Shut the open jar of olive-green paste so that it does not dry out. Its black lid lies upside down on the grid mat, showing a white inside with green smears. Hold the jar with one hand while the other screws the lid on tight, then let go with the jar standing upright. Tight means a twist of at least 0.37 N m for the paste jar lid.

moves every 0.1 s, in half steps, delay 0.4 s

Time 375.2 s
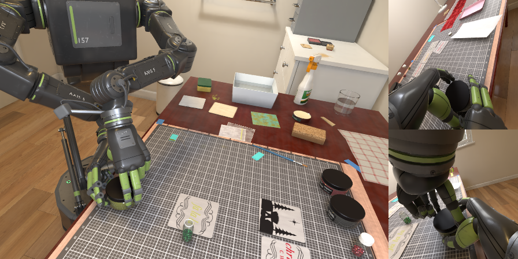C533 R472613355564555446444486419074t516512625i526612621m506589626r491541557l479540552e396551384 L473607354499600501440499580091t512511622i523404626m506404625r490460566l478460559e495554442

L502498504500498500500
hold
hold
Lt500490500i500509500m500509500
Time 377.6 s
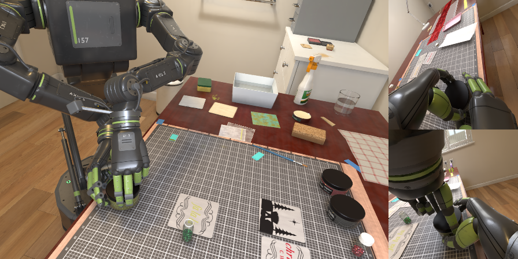C533 R472613355564555446444486419074t516512625i526612621m506589626r491541557l479540552e396551384 L473608354501600501478500598067t517496625i524413625m506414625r490460559l479459554e502558446

Lt498483500i499509500m500508499
Lt500497500i500501500m500501500r500500501l500500501
Lt500502500i500498500m500498500
Lt500503500i500496500m500496500
Lt499507500i500492500m500491500r500501502l500501501
L502500504t497508500m500491500l501502503
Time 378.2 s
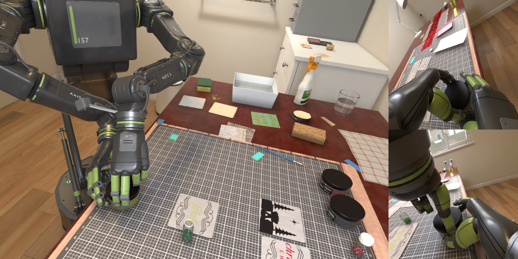C533 R472613355563555446443486419074t516512625i526612621m506589626r491541557l479540552e397551384 L473608354500600500488500599067t516496625i524413625m506414625r490459556l478458551e504558447

Lt496509499m500494500r500501506l500501503
Lt495510498m500499500l501501505
Lt495511497l500501504
Lt494511497i499500500r500500502
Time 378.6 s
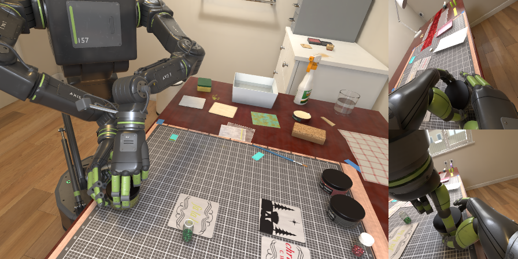C533 R472613355564555446444486419074t516512625i526612621m506589626r491541557l479540552e396551384 L473608354500600501488499599074t518497625i524408625m506409625r491459558l478458552e504558447

Lt494512497r500500502
L502500505499502498500t494512497l501500501
L502498505499498498500t494513497r499500502
L502496505500492500500t493513497
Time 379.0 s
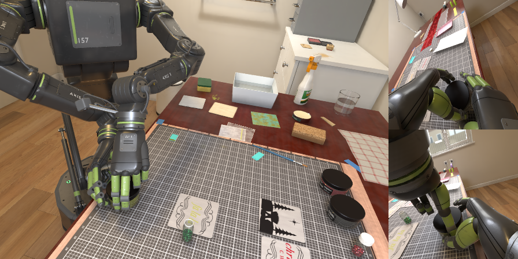C533 R472613356564555446444486419074t516512625i526612621m506589626r491541557l479540552e397551384 L473608353500600501488499599080t518499625i524404625m506404625r491460563l479460557e504558447

L502492504500476500500t493513497l500500501
L500492504500448500500t494513496
L498492505499426498500t495513496e456474471
L497494503501416497500e436468465
